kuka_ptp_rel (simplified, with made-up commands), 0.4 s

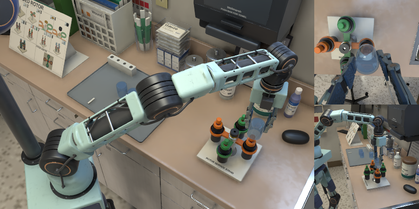R joints 22 47 35 56 -26 83 -45, 649 -60 234, -1 -1 -100, 79 -62 0, 47. Torso joints 441. Base. Camera 145 -570 1077, 20 63 -75, 94 -33 -3

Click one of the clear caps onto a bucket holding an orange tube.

PTP_REL {A1 0.78, A2 0.20, A3 -0.18, A4 2.77, A5 0.20, A6 -2.48, A7 0.26}
GRIP(38.4)
